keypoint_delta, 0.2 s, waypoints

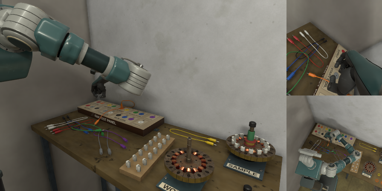R -258 289 967, -1 100 -3, -79 1 61, 12, tips 17 28 106, 17 66 108, 6 43 74, -10 41 66, -21 39 60. Base. Camera 439, -1 28 96, 100 3 0

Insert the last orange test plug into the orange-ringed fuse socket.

R500534499504500498497500504t499500500i500500500m501500499r500500499l500500500 B499500500
